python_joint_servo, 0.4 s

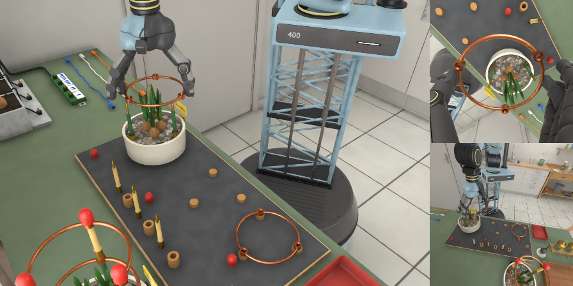R joints 20 25 -16 114 10 41 33, 551 -320 264, 1 -1 -100, 27 -96 1, 133, tips 0 -81 177, 30 94 176, 0 76 178, -30 102 174. Torso joints 563. Camera 1207 55 684, -74 -26 -62, -32 95 -1
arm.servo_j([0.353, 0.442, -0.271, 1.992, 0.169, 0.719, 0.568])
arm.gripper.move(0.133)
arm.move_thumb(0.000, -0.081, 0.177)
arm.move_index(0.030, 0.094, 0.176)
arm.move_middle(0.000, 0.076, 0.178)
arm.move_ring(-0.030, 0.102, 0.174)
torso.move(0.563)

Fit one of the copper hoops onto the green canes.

arm.servo_j([0.459, 0.436, -0.285, 2.025, 0.176, 0.696, 0.441])
arm.gripper.move(0.118)
arm.move_thumb(0.000, -0.064, 0.180)
arm.move_middle(0.000, 0.051, 0.181)
arm.move_ring(-0.030, 0.108, 0.170)
